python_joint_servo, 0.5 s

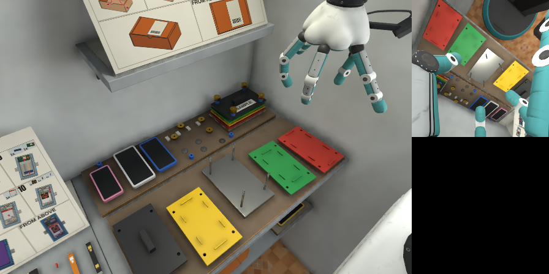R joints 19 -12 127 0 65 -91, 389 -114 380, 0 -1 -100, 30 95 -1, 89, tips 0 -56 147, 113 -37 129, 30 41 147, -30 41 147, -113 -37 129. Torso joints 795. Base. Camera 186 309 648, 57 -42 -70, -60 -80 -1
arm.servo_j([0.330, -0.211, 2.215, -0.008, 1.135, -1.590])
arm.gripper.move(0.089)
arm.move_thumb(0.000, -0.056, 0.147)
arm.move_index(0.113, -0.037, 0.129)
arm.move_middle(0.030, 0.041, 0.147)
arm.move_ring(-0.030, 0.041, 0.147)
arm.move_little(-0.113, -0.037, 0.129)
torso.move(0.795)
base.move(0.000, 0.000, 0.000)

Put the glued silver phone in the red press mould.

arm.servo_j([0.213, -0.222, 2.216, -0.005, 1.140, -1.516])
arm.gripper.move(0.078)
arm.move_thumb(0.000, -0.049, 0.147)
arm.move_index(0.113, -0.037, 0.128)
arm.move_middle(0.029, 0.039, 0.147)
arm.move_ring(-0.029, 0.039, 0.147)
arm.move_little(-0.113, -0.037, 0.128)
